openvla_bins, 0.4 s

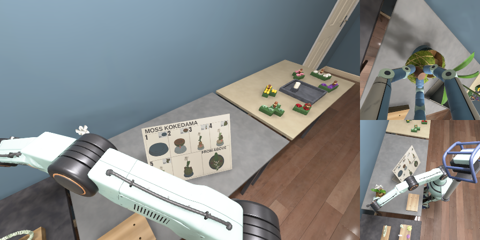R -468 192 699, 20 38 91, 77 -63 9, 19, tips 0 -20 146, 14 8 147, -15 8 146. Base. Camera 765, 0 -73 -68

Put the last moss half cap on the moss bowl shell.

149 111 149 126 131 128 28 128 128 128 128 128 128 128 128 128 128 128 128
